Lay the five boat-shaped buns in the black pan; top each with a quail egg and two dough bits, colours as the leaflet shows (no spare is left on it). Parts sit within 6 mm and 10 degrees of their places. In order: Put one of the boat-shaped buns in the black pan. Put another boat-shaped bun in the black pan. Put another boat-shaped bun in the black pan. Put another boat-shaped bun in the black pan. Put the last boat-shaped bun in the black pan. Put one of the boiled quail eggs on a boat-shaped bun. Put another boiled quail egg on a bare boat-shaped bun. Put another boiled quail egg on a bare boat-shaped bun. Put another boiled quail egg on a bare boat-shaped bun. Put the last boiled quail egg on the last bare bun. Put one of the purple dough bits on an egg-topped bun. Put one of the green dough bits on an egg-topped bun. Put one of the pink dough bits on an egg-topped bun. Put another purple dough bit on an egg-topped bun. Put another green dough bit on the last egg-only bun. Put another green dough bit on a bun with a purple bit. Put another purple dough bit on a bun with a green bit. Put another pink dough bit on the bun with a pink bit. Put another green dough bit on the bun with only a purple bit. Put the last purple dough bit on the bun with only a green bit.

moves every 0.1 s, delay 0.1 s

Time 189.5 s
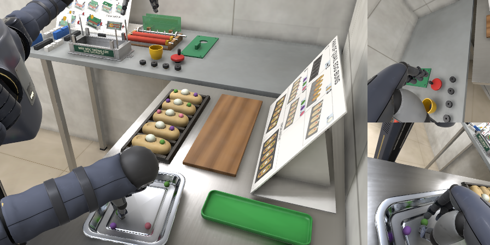C534 R464647382500600500447500585004t515532624i516559625m507543574r490540566l478539559e412602326 L462589559500600500404500471096t515512623i521394624m504394625r487393622l472396602e384583593

Rt500504499i500497499m500500499r500500499l501500499
Rm500500497r500500497l501501498
R500498500t501506499i501495498
R500489500m500500497r500500497l500500498
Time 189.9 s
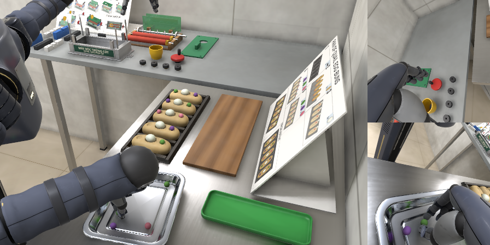C534 R464647382500600500447500585003t515533624i516557626m507543573r491540565l479539558e412602326 L462589559500600500404500471096t515512623i521394624m504394625r487393622l472396602e384583593

R500478503m500500497r499501498l500500498
R501467511500504500500
R503463521500509500500t500505499
R504472536500511500500
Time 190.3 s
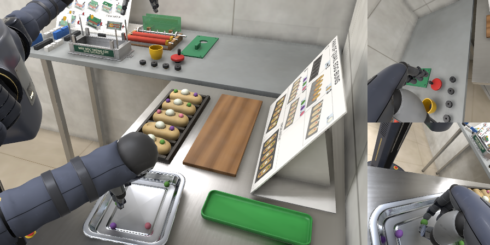C534 R465638384500600500449500586002t515533624i516557625m507544569r490541561l479540556e414601326 L462589559500600500404500471096t515512623i521394624m504394625r487393622l472396602e384583593

R506484547500512500500
R507494552500512500500
R507499553500512500500
R506501554501512500500
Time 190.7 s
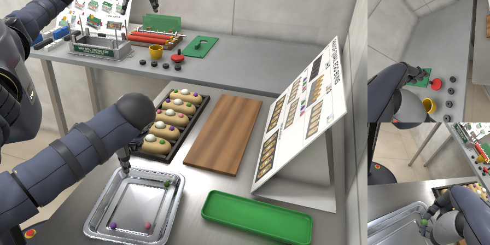C534 R468630402500600499465501594001t515534624i516557625m507543569r490541561l479540556e423596328 L462589559500600500404500471096t515512623i521394624m504394625r487393622l472396602e384583593

R506500554501512500500e531482516
R507500554501512500500e534478521
R508500554501512499500
R507501554501512499500
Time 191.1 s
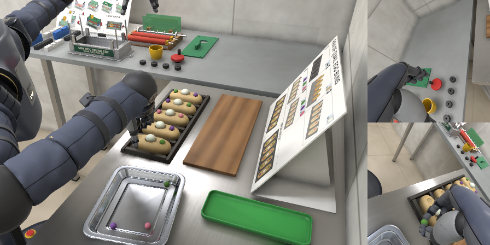C534 R471630426499600499482501598001t515534624i516557625m507543569r490541561l479540556e438588336 L462589559500600500404500471096t515512623i521394624m504394625r487393622l472396602e384583593

R507501553501511499500
R506502551501511499500e531478534
R506503547501511499500
R505506536501509499500
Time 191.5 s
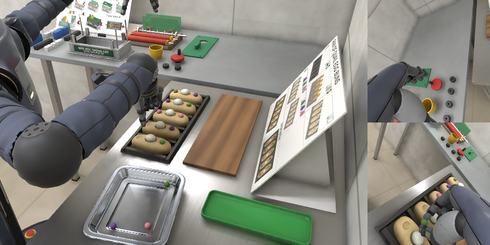C534 R474630449500600499499501600001t515534624i516557625m507543569r490541561l479540556e454578350 L462589559500600500404500471096t515512623i521394624m504394625r487393622l472396602e384583593

R503509523501506500500
R502507511
hold
hold
